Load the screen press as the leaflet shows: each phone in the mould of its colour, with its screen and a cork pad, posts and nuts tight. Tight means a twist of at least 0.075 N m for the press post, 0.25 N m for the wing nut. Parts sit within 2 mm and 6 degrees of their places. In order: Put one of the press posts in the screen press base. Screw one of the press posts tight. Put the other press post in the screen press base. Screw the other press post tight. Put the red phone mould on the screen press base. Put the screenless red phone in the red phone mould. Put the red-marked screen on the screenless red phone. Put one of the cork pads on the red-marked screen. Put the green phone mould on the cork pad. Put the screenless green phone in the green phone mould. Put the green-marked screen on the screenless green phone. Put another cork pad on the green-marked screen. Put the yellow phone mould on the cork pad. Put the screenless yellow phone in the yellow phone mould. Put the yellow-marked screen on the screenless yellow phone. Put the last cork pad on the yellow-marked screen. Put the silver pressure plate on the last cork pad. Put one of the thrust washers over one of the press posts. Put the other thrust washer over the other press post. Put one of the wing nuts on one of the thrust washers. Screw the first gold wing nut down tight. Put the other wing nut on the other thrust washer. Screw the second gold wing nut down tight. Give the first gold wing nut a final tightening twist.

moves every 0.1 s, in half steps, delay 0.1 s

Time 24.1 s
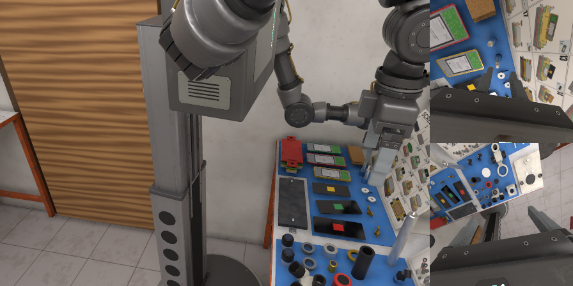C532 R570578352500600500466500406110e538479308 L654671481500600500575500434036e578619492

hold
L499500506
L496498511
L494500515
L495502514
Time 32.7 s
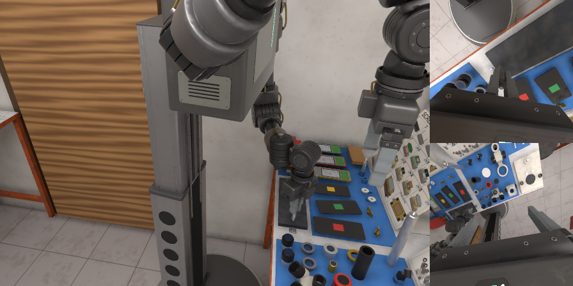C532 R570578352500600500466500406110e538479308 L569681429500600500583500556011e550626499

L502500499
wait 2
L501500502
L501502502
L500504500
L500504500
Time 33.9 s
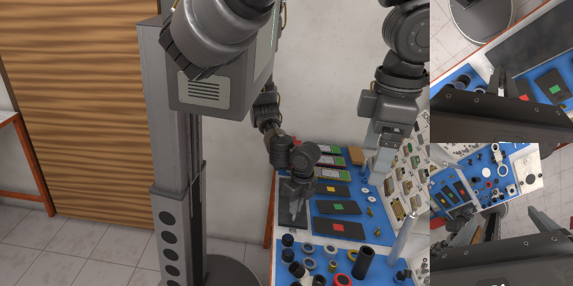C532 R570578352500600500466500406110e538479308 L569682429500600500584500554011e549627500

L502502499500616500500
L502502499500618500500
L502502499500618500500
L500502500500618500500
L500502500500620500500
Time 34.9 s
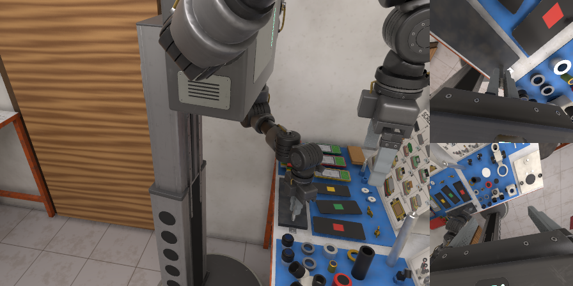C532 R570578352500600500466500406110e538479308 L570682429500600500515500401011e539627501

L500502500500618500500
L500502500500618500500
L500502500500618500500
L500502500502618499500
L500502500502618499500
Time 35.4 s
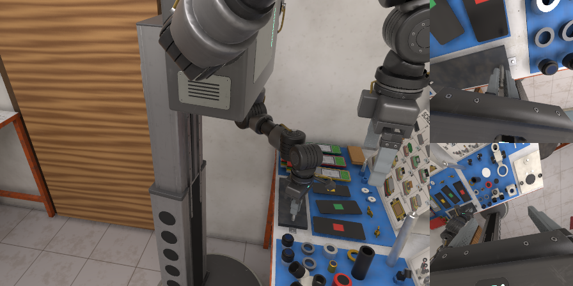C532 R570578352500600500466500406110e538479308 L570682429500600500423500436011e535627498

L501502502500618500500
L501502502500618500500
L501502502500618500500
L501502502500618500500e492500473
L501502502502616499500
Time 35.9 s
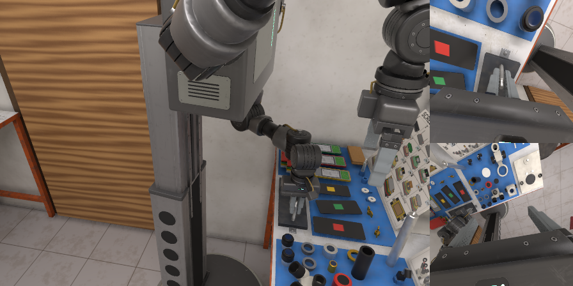C532 R570578352500600500466500406110e538479308 L569682429500600500405500532011e532627493

L501502502502616499500
L501502502500610500500
L501502502500572500500
L501502502500530500500
hold
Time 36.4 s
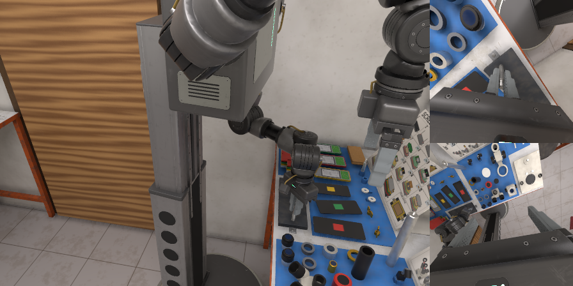C532 R570578352500600500466500406110e538479308 L569682429500600500459500591011e531626488

hold
L501504502500498500510
L501504502500498500509
hold
L502500499
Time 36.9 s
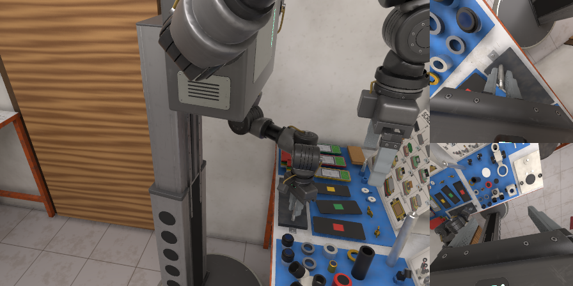C532 R570578352500600500466500406110e538479308 L569682429500600500460500592020e532626489

L500498500500492500500
L500498500500454500500
L500500500500414500500
L500500500500390500500
L500500500500386500500
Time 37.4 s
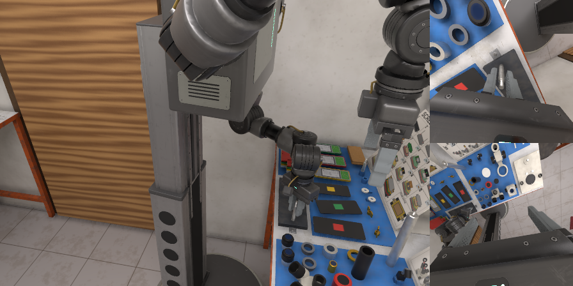C532 R570578352500600500466500406110e538479308 L570682429500600500428500569020e532627492

L498500501500386500500
L499500498500388500500
L500500500499386498500
L500500500499386498500
L501500502500386500500
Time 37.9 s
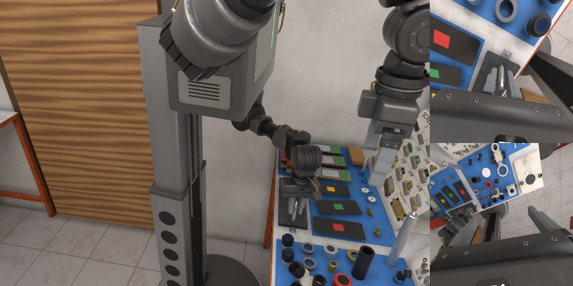C532 R570578352500600500466500406110e538479308 L570682429500600500403500478020e535627498

L500500500500386500500
L500500500500386500500
L500500500500388500500
L499500498500386500500
L500500500500386500500
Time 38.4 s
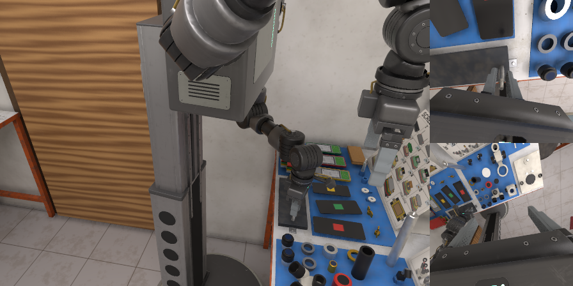C532 R570578352500600500466500406110e538479308 L570682429500600500466500406020e538627500

L500500500499386498500
L500500500499386498500
L500500500500386500500
L500500500500386500500
L498500501500386500500
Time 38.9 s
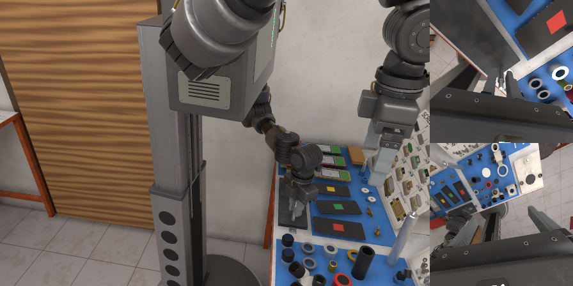C532 R570578352500600500466500406110e538479308 L570682429500600500561500421020e542627501

L500500500500388500500
L500500500500386500500e513500498
L500500500500394500500
L500500500500430500500
L500498500
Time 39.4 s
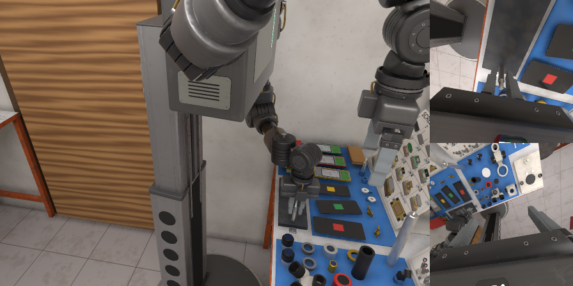C532 R570578352500600500466500406110e538479308 L570682429500600500600500506020e546627500

hold
L500500500500500500500
hold
L500500500500500500480
hold
hold
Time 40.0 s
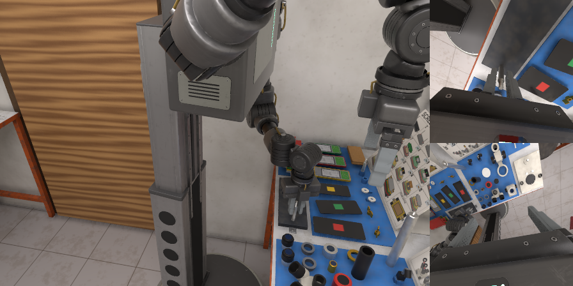C532 R570578352500600500466500406110e538479308 L569682429500600500600500509012e546627500

hold
L500500500500524500500
L500500500500566500500
L500500500500600500500
L500500500500612500500
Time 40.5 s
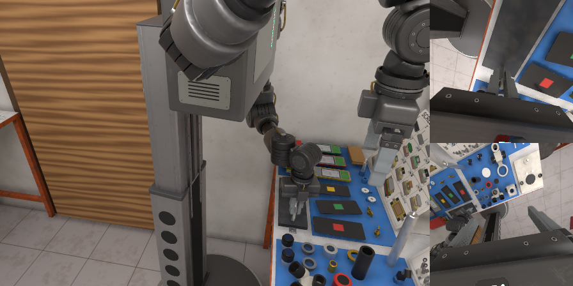C532 R570578352500600500466500406110e538479308 L569682429500600500598500480011e544627501

L500500500500612500500
L500500500500612500500
L500500500500614500500
L500500500500614500500
L500500500500614500500
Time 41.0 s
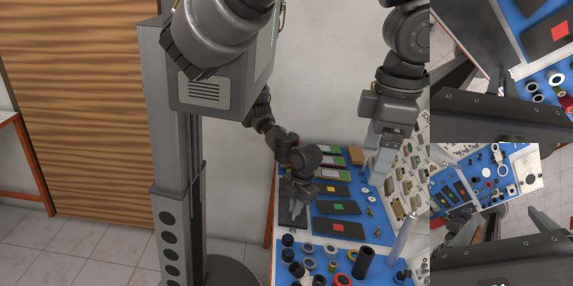C532 R570578352500600500466500406110e538479308 L569682429500600500537500407011e540627501

L500500500500614500500
L500500500500614500500
L500500500500614500500
L498500501500612500500
L498500501500612500500
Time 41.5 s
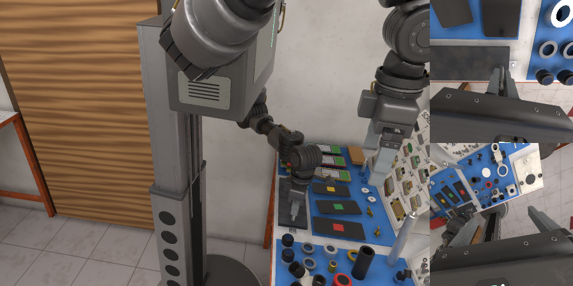C532 R571578352500600500466500406110e538479308 L569682429500600500442500419011e536627499

L498500501500612500500
L498500501500614500500
L498500501500614500500
L498500501500614500500
L501500502500614500500
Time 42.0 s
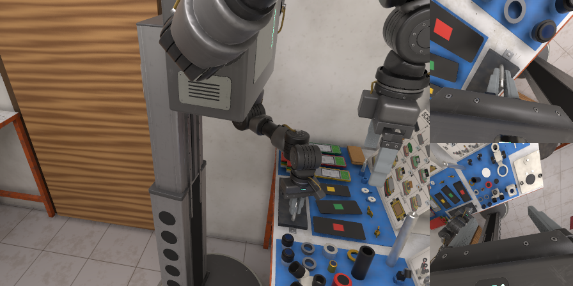C532 R571578352500600500466500406110e538479308 L569682429500600500400500503011e533627495

L501500502500612500500
L501500502500612500500e494498469
L501500502500612500500
L501500502500590500500
L500500503500548500500
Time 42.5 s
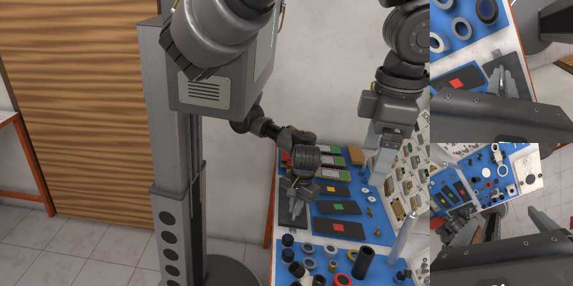C532 R570578352500600500466500406110e538479308 L570682429500600500447500585011e532626489

hold
hold
hold
L500500503500498500510
L500500503500498500509
hold
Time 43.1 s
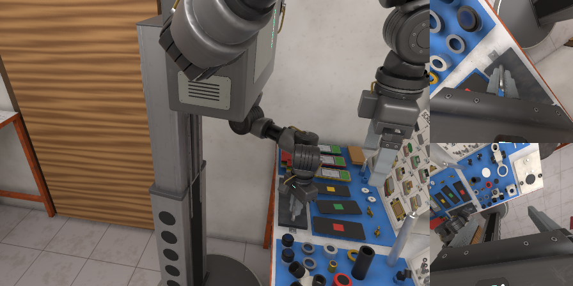C532 R570578352500600500466500406110e538479308 L570682429500600500458500591012e532626488

hold
L500500500
hold
L500500497500476500500
L500500497500434500500
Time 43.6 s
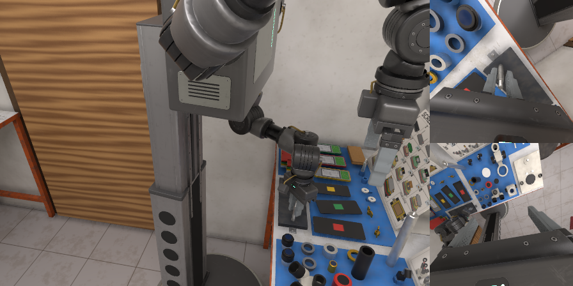C532 R570578352500600500466500406110e538479308 L569683430500600500454500589020e532626489

L500500500500400500500
L500500500500388500500
L498500501500388500500
L500500500500386500500
L500500500500386500500
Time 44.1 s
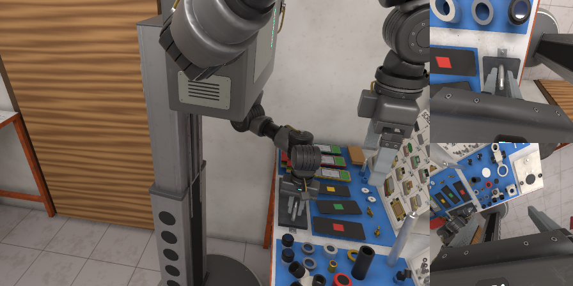C532 R570578352500600500466500406110e538479308 L569683430500600500401500516020e533627495

L500498500500386500500
L500498500499388498500
L500500500499388498500
L500500500500388500500
L500500500500386500500
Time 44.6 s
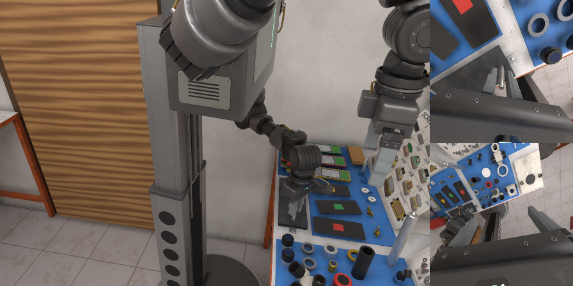C532 R570578352500600500466500406110e538479308 L570682429500600500433500426020e536627499

L500500500500386500500
L500500500500388500500
L500500500500386500500
L500500500500386500500
L500500500500386500500
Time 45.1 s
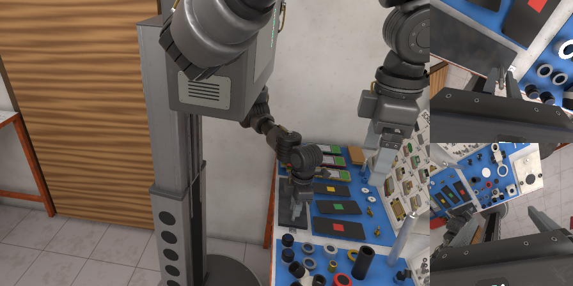C532 R570578352500600500466500406110e538479308 L570683429500600500525500403020e540627501

L500500500499388498500
L500500500499386498500
L498500501500386500500
L500500500500386500500
L500500500500386500500
